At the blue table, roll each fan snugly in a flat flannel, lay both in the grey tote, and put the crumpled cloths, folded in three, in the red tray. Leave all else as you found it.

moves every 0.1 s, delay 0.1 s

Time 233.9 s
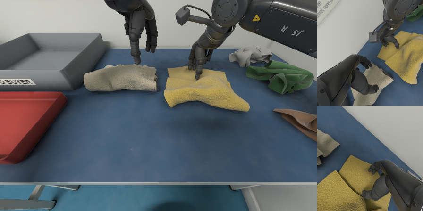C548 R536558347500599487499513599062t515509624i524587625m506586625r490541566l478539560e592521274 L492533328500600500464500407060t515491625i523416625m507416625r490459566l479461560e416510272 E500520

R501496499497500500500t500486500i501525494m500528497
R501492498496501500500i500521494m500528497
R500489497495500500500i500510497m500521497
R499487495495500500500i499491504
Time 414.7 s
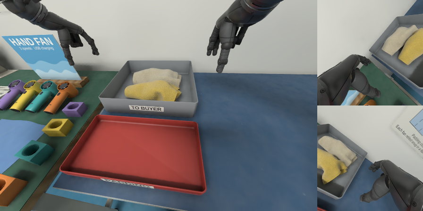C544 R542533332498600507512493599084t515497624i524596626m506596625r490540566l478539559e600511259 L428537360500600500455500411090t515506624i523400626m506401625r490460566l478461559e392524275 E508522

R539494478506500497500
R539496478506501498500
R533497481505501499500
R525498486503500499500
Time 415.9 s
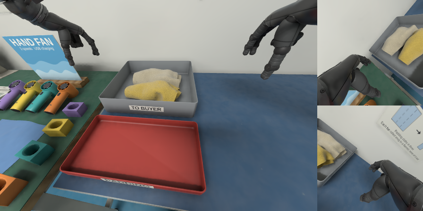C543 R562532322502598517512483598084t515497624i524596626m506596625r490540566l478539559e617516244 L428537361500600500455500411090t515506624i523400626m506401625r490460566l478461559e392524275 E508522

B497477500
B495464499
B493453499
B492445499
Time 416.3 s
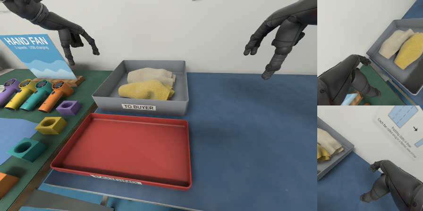C544 R562532321503598517512483598084t515497624i524596626m506596625r490540566l478539559e616516244 L428537360500600500455500411090t515506624i523400626m506401625r490460566l478461559e391524275 E508522

B491439499
B491435499
B491434499
B491435499
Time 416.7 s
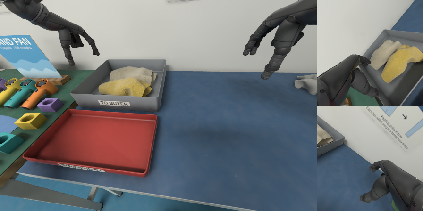C543 R562532322502598517512483598084t515497624i524596626m506596625r490540566l478539559e614516245 L428537361500600500455500411090t515506624i523400626m506401625r490460566l478461559e389524276 E508522

B491440499
B492445499
B493453500
B495465500
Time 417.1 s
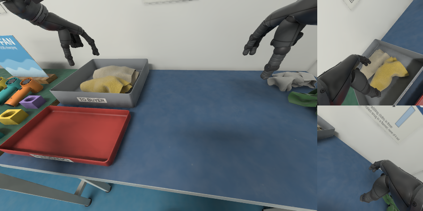C543 R561532322502598517512483598084t515497624i524596626m506596625r490540566l478539559e614516245 L428536361500600500455500411090t515506624i523400626m506401625r490460566l478461559e389524276 E508522

B497476500
B499489499
hold
hold
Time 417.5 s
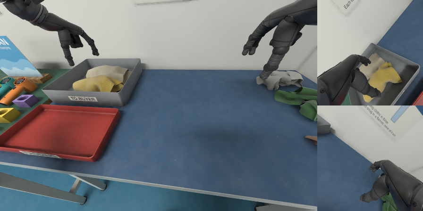C543 R561532322502598517512483598084t515497624i524596626m506596625r490540566l478539559e616516244 L427537361500600500455500411090t515506624i523400626m506401625r490460566l478461559e391524275 E508522

hold
hold
hold
hold
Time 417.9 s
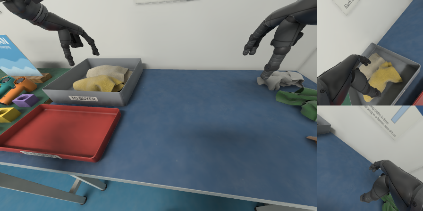C543 R562532322502598517512483598084t515497624i524596626m506596625r490540566l478539559e617516244 L428537361500600500455500411090t515506624i523400626m506401625r490460566l478461559e392524275 E508522

hold
E499500
E486501
E460503
E426506
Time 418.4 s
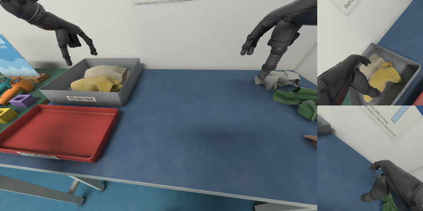C544 R559532323502598517510483598084t515497624i524596626m506596625r490540566l478539559e617516247 L425537359500600500457500410090t515506624i523400626m506401625r490460566l478461559e391524272 E507522

E394509
E372510
E366511
E377510
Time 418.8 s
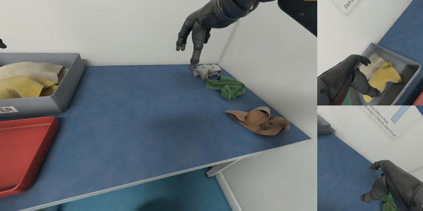C544 R517531338495598517471483594084t515497624i524596626m506596625r490540566l478539559e600516290 L379536319500600500496500400090t515506624i523400626m506401625r490460566l478461559e382524226 E482524

E403508
E440505
hold
hold
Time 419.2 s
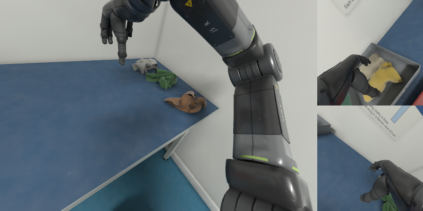C541 R475532337489598514438483576084t515497624i524596626m506596625r490540566l478539559e569516323 L354537267500600500533500406090t515506624i523400626m506401625r490460566l478461559e391524182 E459526

hold
hold
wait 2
R508503502500502500500t500502500i500498500m500497501 L505498499501499497500t500497500i500502500m500503500
R517509506499504499500t500508500i500493500m500491501 L509498499503499493500t500491500i500507500m500508500
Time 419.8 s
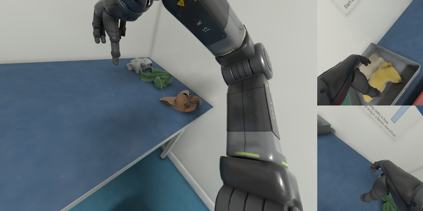C541 R472532336489598513436483575084t515497624i524596626m506596625r490540566l478539559e567517324 L353537264500600500535500406090t515506624i523400626m506401625r490460566l478461559e392525180 E458526

R527516511498506499500t500511500i500489500m500488500 L514499499504498489500t500488500i500511500m500512500
R534520514497507498500t500511500i500490500m500488500 L517499500506498486500t500488500i500510500m500512500
R537522515497508498500t500511500i500490500m500489500 L519500500506497484500t500495500i500510500m500506500
R536522514497508498500t500509500i500496500m500495500 L519499499507497483500t500495500i500503500m500505500
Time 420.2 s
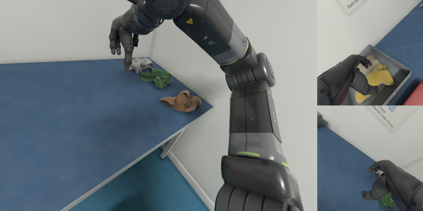C541 R483539340492599512442486580060t515509625i524585626m506583626r490540566l478539559e574521324 L359537264515599507538500407065t515493624i523412626m506414625r490460566l478461559e391526178 E458526

R535521513497508498500t500503500i500495500m500496500 L519500498507497483500i500503500
R533520512497508498500t500502500i500496500 L519500498508497484500t500496500i500500499
R532519512498508498500t500502499i500498499m500497499 L519500498508497484500t500486499i500507499m500507499r500499498l501500499
R530519511498508499500t501512498i499494499m500493498r500500498l501500498 L519500498508497484500t500499500i501500500m500501500r500500501l501500501
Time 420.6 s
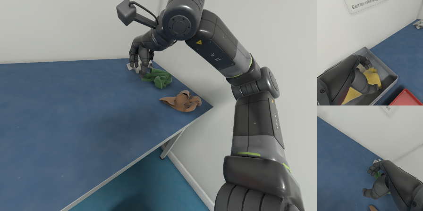C541 R496547346495600508451490587048t515515625i524578626m506578626r490540566l478539559e584528323 L366537265535592517542501409057t515489624i523416625m506417625r490460566l478461559e390530174 E458526

R529518509498507499500t500502500i500498500m500499500r499500500l501500500e521512493 L518500498507497483500i501500500r500500501e500510485
R527517508498507499500t500498501i500500501m500502501 L518500498507497483500i500498500
R526515507498506499500i500502500r500500501 L518501497508497484500
R525516507498506499500l500500501 L518502497508497484500
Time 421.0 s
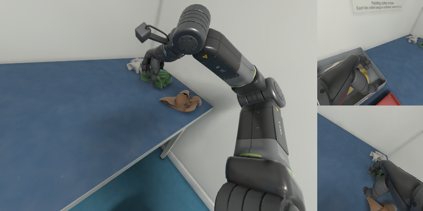C541 R506554349497600506460493591044t515518624i524576626m506576625r490540566l479539559e593533321 L374537265554580527546500411055t515488624i524417625m506418625r490460566l479461560e390535168 E458526

R524516506498506499500t500499500 L518503497509496484500
R524515506498506499500 L518503497509496484500
R523514506498506499500 L518505496509496484500
R522514505498505499500 L518504496509496484500
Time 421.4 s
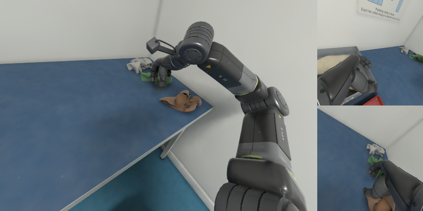C541 R516561352498600504467496594046t515516625i523577625m506577626r490540566l479539560e599538318 L381538264567564539550500413056t515488624i524417625m506418625r490460566l479461560e390541160 E458526

R520513504498505499500 L518505497509496485500
R520513503499505499500 L518506497509496485500
R518512503499505500500 L518506496510496485500
R517511502499505500500 L518506496510496486500
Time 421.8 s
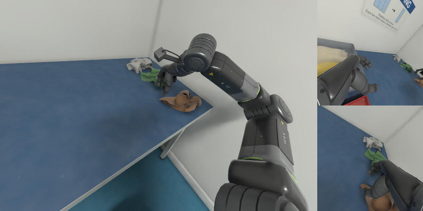C541 R523566354500600502473498596046t515516625i523577625m506577626r490540566l479539560e604542315 L388540264575544549555500416056t515488624i524417625m506418625r490460566l479461560e392546152 E458526

R513508501499504500500 L515505496508496488500
R509506500 L511504497506497491500
R505503500 L506502498
L503500499502500498500
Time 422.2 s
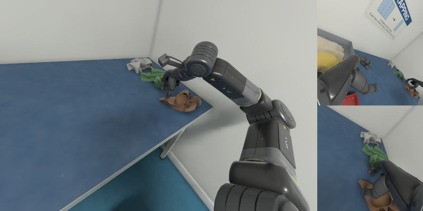C541 R528570354500600500477500597046t515516625i523577625m506577626r490540566l479539560e608545313 L393541263578527556559500419056t515488624i524417625m506418625r490460566l479461560e395550145 E458526

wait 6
R500498499
hold
hold
hold
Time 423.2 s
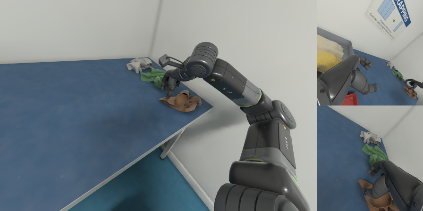C541 R528570354500600500477499597046t515516625i523577625m506577626r490540566l479539560e608545313 L394541263578526557558500419056t515488624i524417625m506418625r490460566l479461560e395550144 E458526

R502502500500501500500
R503505500499502500500
R504508500499503499500
R505510500
R504512499500502500500
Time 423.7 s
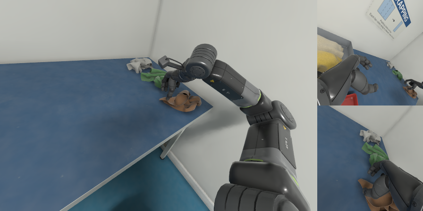C541 R529571355500600500480500598046t515516625i523577625m506577626r490540566l479539560e608545313 L394541263578526557558500419056t515488624i524417625m506418625r490460566l479461560e395550144 E458526

R503513499
R502513499500501500500
R501513499
R501510500
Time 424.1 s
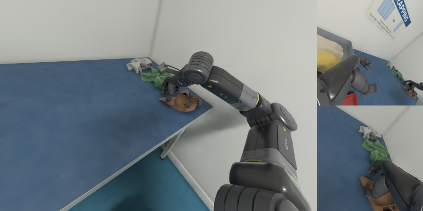C541 R530577355500600499482501598046t515516625i523577625m506577626r490540566l479539560e610547312 L394541263578526557558500419056t515488624i524417625m506418625r490460566l479461560e395550144 E458526

R500507500
hold
R501501499
R501499499
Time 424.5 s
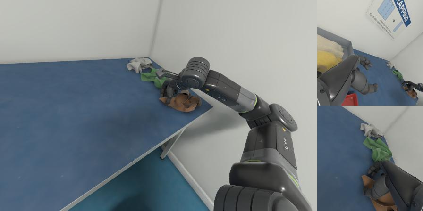C541 R530580355500600499482501598046t515516625i523577625m506577626r490540566l479539560e610547311 L394541263578526557558500419056t515488624i524417625m506418625r490460566l479461560e395550144 E458526

hold
hold
R500499499
hold
R500500499
hold
R501501500
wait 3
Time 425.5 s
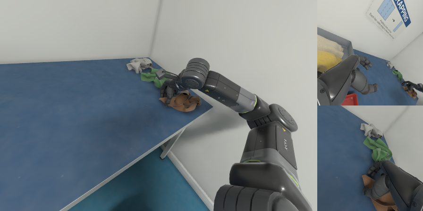C541 R530580355500600500482500598046t515516625i523577625m506577625r490540566l479539560e610548311 L394541263578526557558500419056t515488624i524417625m506418625r490460566l479461560e395550144 E458526

Rt500506500i500496500m500495500
hold
Ri500496500
Rt500506500i500496501m500495500
R500500499i500496500m500495500
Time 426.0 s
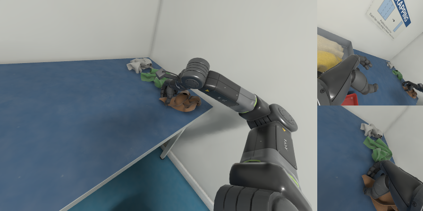C541 R530580355500600499482501598039t515519625i523573625m506572625r490540566l479539560e610548311 L394541263578526557558500419056t515488624i524417625m506418625r490460566l479461560e395550144 E458526

Rt500506499i500495500m500495500
Rt500506500i500494500m500495500
R501500500t500506500i500495500m500495500
Rt500505500i500494500m500495500
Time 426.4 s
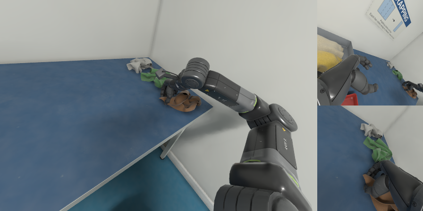C541 R530580355500600500482501598027t515525625i523568626m506566625r490540566l479539560e610548311 L394541263578526557558500419056t515488624i524417625m506418625r490460566l479461560e395550144 E458526

Rt500506500i500493500m500495500
R501500499t500506500i500494500m500495500
Rt500507500i500494500m500495500
Rt500508499i500493499m500495500
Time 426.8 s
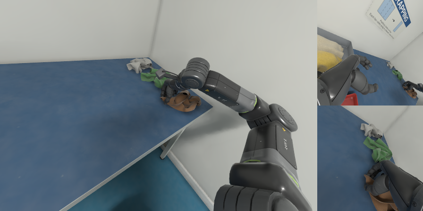C541 R530580355500600499482501598017t515528625i524561626m506560625r490540566l479539560e610548311 L394541263578526557558500419056t515488624i524417625m506418625r490460566l479461560e395550144 E458526

Rt500510499i500493500m500495500
Rt500509499i500494500m500495500
R501500500t500508499i500494500m500495500
Rt500508499i500493499m500494500
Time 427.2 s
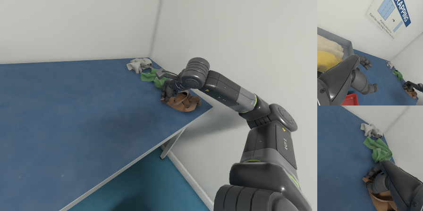C541 R530580355500600499482501598005t515534625i524554626m506554626r490540566l479539560e610548311 L394541263578526557558500419056t515488624i524417625m506418625r490460566l479461560e395550144 E458526

Rt500509499i500493498m500494499
R501500500i499495498m500496499
R501500500t502519494i497491497m499492496r500500499l500500499
Rt504532486i495486494m498487492r500500497l500500497
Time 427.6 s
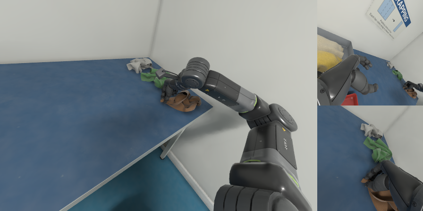C541 R530580355500600499482501598000t514536626i525550626m506550626r490540566l479539560e610548311 L394541263578526557558500419056t515488624i524417625m506418625r490460566l479461560e395550144 E458526

Rt506540479i493481491m498482489l501500497
Rr500500497
Rt505540480r500500497l501501498
Rl501500498
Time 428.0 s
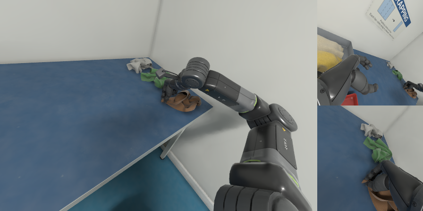C541 R530580355500600499482501598000t514538625i524547625m506550626r490540563l479539557e610548311 L394541263578526557558500419056t515488624i524417625m506418625r490460566l479461560e395550144 E458526

Rr500500497l500500498
Rr500500497l500500498
Rl500500498
Rr500501497l500501498
Rl500501498
hold
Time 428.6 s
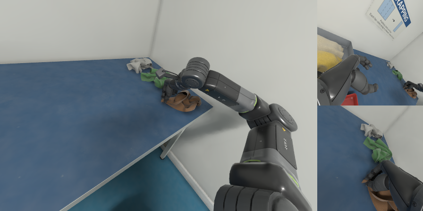C541 R530580355500600499482501598000t514538625i524548625m506550626r490540558l479540553e610547311 L394541263578526557558500419056t515488624i524417625m506418625r490460566l479461560e395550144 E458526

Rr499501499l500501499
hold
Rr499501499
Rr500502499
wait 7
R501495500
R501490499501500500500
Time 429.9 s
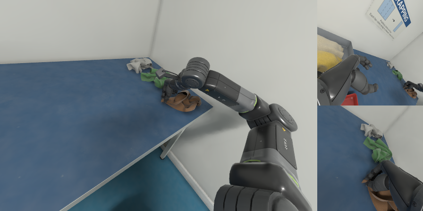C541 R530580355500600499482501598000t514538625i524548625m506550626r490543556l478541551e610547311 L394541263578526557558500419056t515488624i524417625m506418625r490460566l479461560e395550144 E458526

R500483499
R499479499
R497476499500499500500
R495477498500498500500
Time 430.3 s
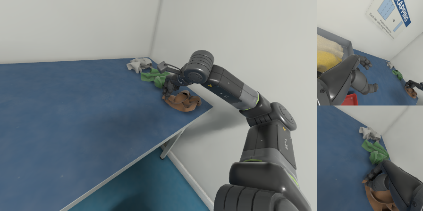C541 R529574354500600500482500598000t514538625i524547625m506550626r490543556l478541551e609546312 L394541263578526557558500419056t515488624i524417625m506418625r490460566l479461560e395550144 E458526

R492477497
R491479496500498500500
R492482496500498500500
R494487496
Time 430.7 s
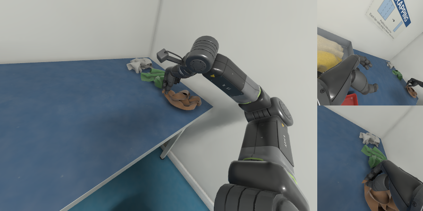C541 R526566354500600500479500598000t514538625i524547625m506550626r490543556l478541551e606544314 L394541263578526557558500419056t515488624i524417625m506418625r490460566l479461560e395550144 E458526

R496492497
hold
hold
R501499500
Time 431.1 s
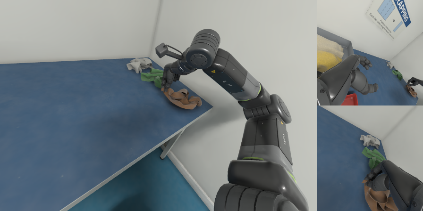C541 R525563353500600500478500598000t514538625i524547625m506550626r490543556l478541551e604542316 L394541263578526557558500419056t515488624i524417625m506418625r490460566l479461560e395550144 E458526

hold
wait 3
R498491498500498503500
R496481497499497507500
R492469495497495511500
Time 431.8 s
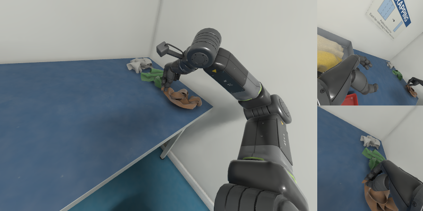C541 R524562353498600500477500597000t514538625i524547625m506550626r490543556l478541551e604542316 L394541263578526557558500419056t515488624i524417625m506418625r490460566l479461560e395550144 E458526

R489462494496494514500
R485458492496493515500
R483458491495494515500e495490502
R481460491495494515500e493488503
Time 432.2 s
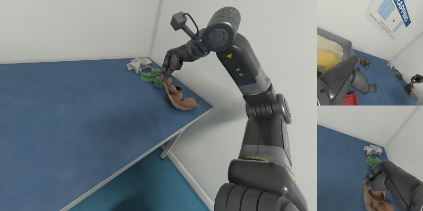C541 R519548350481598494469500595000t514538625i524547625m506550626r490543556l478541551e604540316 L394541263578526557558500419056t515488624i524417625m506418625r490460566l479461560e395550144 E458526

R481462491495494514500e493489503
R479465490495494513500
R477465488495494513500
R474466487495494513500
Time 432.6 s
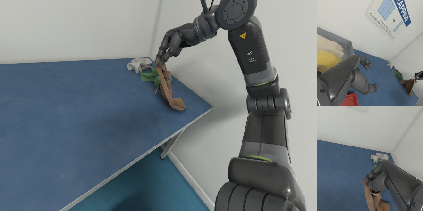C541 R510533346464592485462500593000t514538625i524547625m506550626r490543556l478541551e601536317 L394541263578526556558500419056t515488624i524417625m506418625r490460566l479461560e395550144 E458526

R473467487495494512500
R471468486495494512500
R469470485495494511500
R468472484495494511500
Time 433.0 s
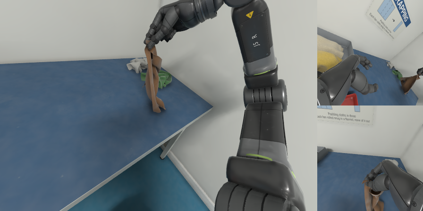C541 R499521341452584476455500589000t514538625i524547625m506550626r490543556l478541551e595531320 L394541263578526557558500419056t515488624i524417625m506418625r490460566l479461560e395550144 E458526

R467473484494494510500e480487506
R466474484494494511500e480486505
R466477484494494510500
R467479483494495510500
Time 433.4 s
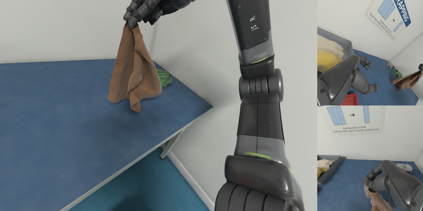C541 R485510335443575465448500585000t514538625i524547625m506550626r490543556l478541551e587526322 L394541263578526556558500419056t515488624i524417625m506418625r490460566l479461560e395550144 E458526

R467481483494495510500
R465482483494495510500t506539480
R464483483494495509500
R463483481494495509500
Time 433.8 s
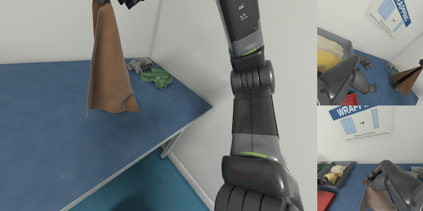C541 R471503328438564455442500581000t513539625i524547625m506550626r490543556l478541551e579524324 L394541263578526557558500419056t515488624i524417625m506418625r490460566l479461560e395550144 E458526

R463484481494496509500
R463486480494496508500e474494503
R463488481494496508500e473493502
R469491483495496507500
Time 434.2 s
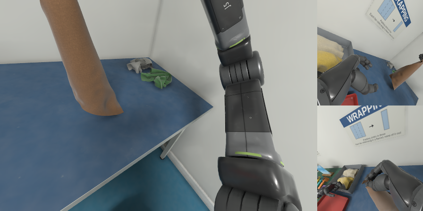C541 R457497320434554447437500578000t513539625i524547625m506551626r490543556l478541551e568521326 L394541263578526557558500419056t515488624i524417625m506418625r490460566l479461560e395550144 E458526

R477494488496497505500
R488496493 L501499500
hold
hold
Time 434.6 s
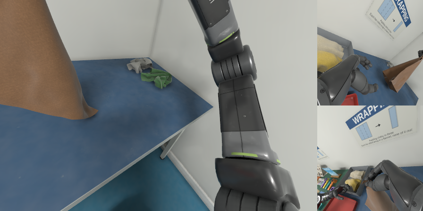C541 R448495316434547442434500575000t513539625i524547625m506551626r490543556l478541551e561520326 L394541263578526557558500419056t515488624i524417625m506418625r490460566l479461560e395550144 E458526

hold
hold
hold
hold
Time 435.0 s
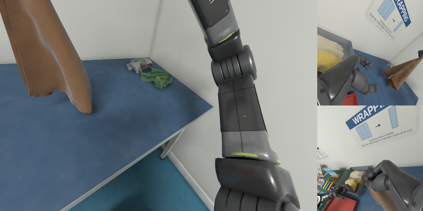C541 R448495316434547442434500575000t513539625i524547625m506551626r490543556l478541551e561520326 L394541263578526557558500419056t515488624i524417625m506418625r490460566l479461560e395550144 E458526

R502499500
hold
hold
R502499500
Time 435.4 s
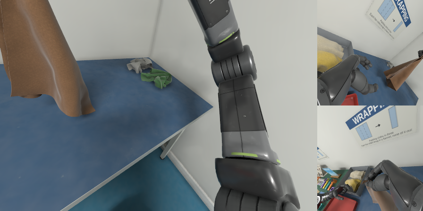C541 R448495316434547442434500575000t513539625i524547625m506551626r490543556l478541551e561520326 L394541263578526557558500419056t515488624i524417625m506418625r490460566l479461560e395550144 E458526

hold
hold
hold
E510495
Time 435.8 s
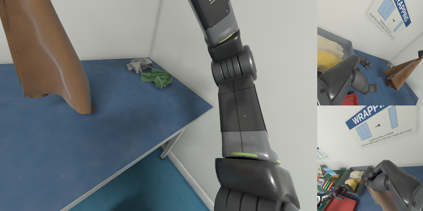C541 R448495316434547442434500575000t513539625i524547625m506551626r490543556l478541551e561520326 L394541263578526557558500419056t515488624i524417625m506418625r490460566l479461560e395550144 E458526

E535484
E568470
E596458
E606454
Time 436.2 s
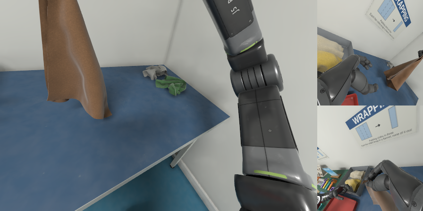C539 R463496323425547453447500585000t513539625i524547625m506551626r490543556l478541551e576520315 L401542279586526543545500411056t515488624i524417625m506418625r490460566l479461560e384551161 E467522

E594459
E563472
hold
hold
